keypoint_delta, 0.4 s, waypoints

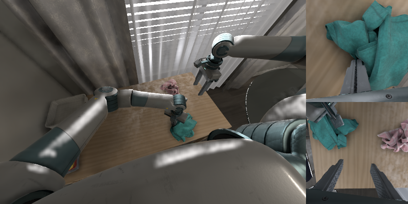R 275 480 405, 0 100 0, -13 0 99, 70. L 143 689 258, 7 100 -4, 85 -8 -52, 3. Base. Head -17 57. Camera 1469, 0 84 54, 100 0 0

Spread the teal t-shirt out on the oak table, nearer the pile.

R500500500 L493495504492500503499499499 B500500500 E501500
